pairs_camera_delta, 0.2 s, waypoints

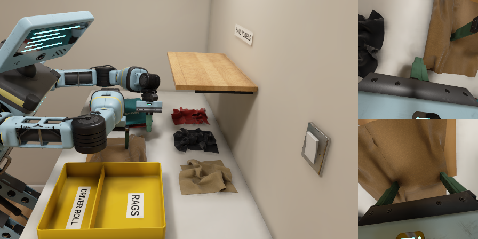R -272 104 1322, -5 91 40, -100 -2 -8, 107. L -132 42 1411, -2 100 -1, -99 -2 -11, 0. Base. Camera 661, 5 -92 -40

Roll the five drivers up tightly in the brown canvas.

R: position x=-1 y=+3 z=+1 rotation rx=+0.0 ry=+0.1 rz=-0.1 grip=+1 | L: position x=+9 y=+24 z=-25 rotation rx=-0.1 ry=+0.0 rz=-0.4 grip=+1 | base forward=+0 left=+0 turn_left=+0.0
